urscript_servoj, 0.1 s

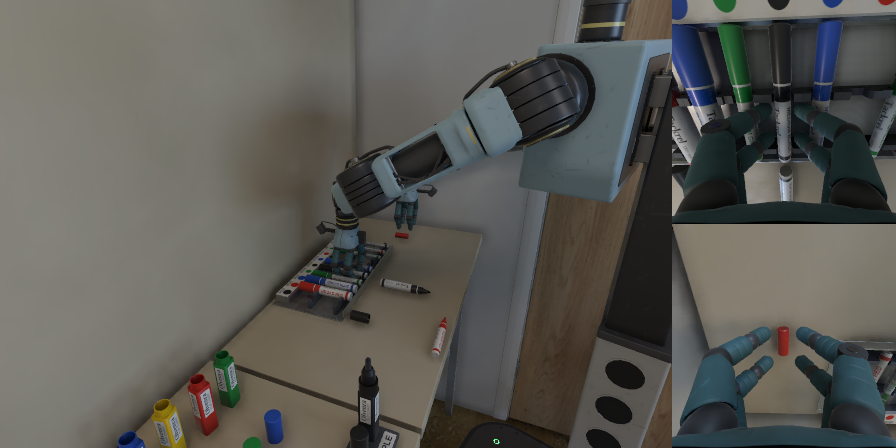R joints 51 28 -67 67 -122 79 105, 534 -192 56, 0 0 -100, -34 94 0, 25, tips 19 -21 131, 19 20 131, -19 21 131, -19 -20 131. L joints 57 20 -85 63 -115 71 -30, 514 116 26, -1 0 -100, 25 -97 0, 22, tips 19 18 130, 19 -20 131, -19 -19 131, -19 20 130. Torso joints 811. Base. Camera -113 828 576, 63 -67 -40, -74 -67 -4
servoj([0.8938, 0.4867, -1.1670, 1.1655, -2.1342, 1.3853, 1.8336]) # right
rq_move(198) # right
set_thumb([0.019, -0.021, 0.131]) # right
set_index([0.019, 0.020, 0.131]) # right
set_middle([-0.019, 0.021, 0.131]) # right
set_ring([-0.019, -0.020, 0.131]) # right
servoj([1.0013, 0.3425, -1.4763, 1.0924, -2.0092, 1.2456, -0.5178]) # left
rq_move(204) # left
set_thumb([0.019, 0.018, 0.130]) # left
set_index([0.019, -0.020, 0.131]) # left
set_middle([-0.019, -0.019, 0.131]) # left
set_ring([-0.019, 0.020, 0.130]) # left
set_torso([0.811])
set_base([0.000, 0.000, 0.0000])

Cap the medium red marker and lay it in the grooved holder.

servoj([0.8892, 0.4781, -1.1702, 1.1455, -2.1370, 1.3716, 1.8257]) # right
rq_move(197) # right
set_index([0.019, 0.021, 0.131]) # right
set_middle([-0.019, 0.020, 0.131]) # right
set_ring([-0.019, -0.021, 0.131]) # right
servoj([1.0140, 0.3570, -1.4726, 1.1251, -2.0047, 1.2660, -0.5067]) # left
rq_move(195) # left
set_thumb([0.019, 0.022, 0.132]) # left
set_index([0.019, -0.021, 0.131]) # left
set_middle([-0.019, -0.023, 0.132]) # left
set_ring([-0.019, 0.021, 0.131]) # left
set_base([0.000, 0.000, -0.0003])
